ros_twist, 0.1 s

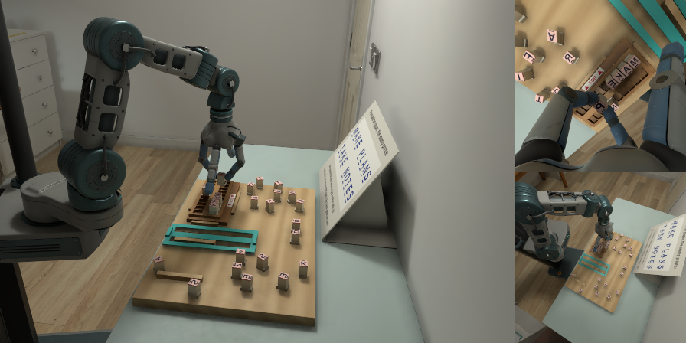R 478 87 113, 0 0 -100, -95 30 0, 16, tips 0 -18 157, 121 0 141, 0 17 157, -120 0 142. Base. Camera 427 -978 635, 13 89 -43, 99 -12 3

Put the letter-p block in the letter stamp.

twist: {linear: {x: -0.003, y: 0.006, z: -0.008}, angular: {x: 0.05, y: 0.05, z: 0.16}}
gripper: {position: 0.013}
thumb: {thumb_x: 0.000, thumb_y: 0.000, thumb_z: 0.000}
index: {index_x: 0.000, index_y: 0.000, index_z: 0.000}
middle: {middle_x: 0.000, middle_y: 0.000, middle_z: 0.000}
ring: {ring_x: 0.000, ring_y: 0.000, ring_z: 0.000}
cmd_vel: {linear: {x: 0.000, y: 0.000}, angular: {z: 0.00}}
